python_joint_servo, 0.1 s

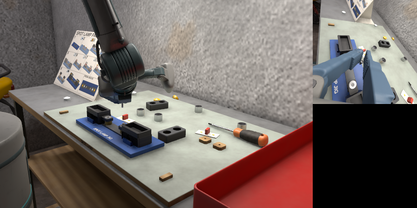R joints 49 30 129 66 64 17, 426 -140 119, 50 68 -54, 84 -54 9, 7. Torso joints 133. Base. Camera -69 -811 362, 65 69 -30, 73 -68 0
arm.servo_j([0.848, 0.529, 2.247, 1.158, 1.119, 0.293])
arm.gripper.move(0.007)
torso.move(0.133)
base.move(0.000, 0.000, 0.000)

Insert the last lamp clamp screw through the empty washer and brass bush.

arm.servo_j([0.815, 0.547, 2.291, 1.122, 1.126, 0.219])
arm.gripper.move(0.005)
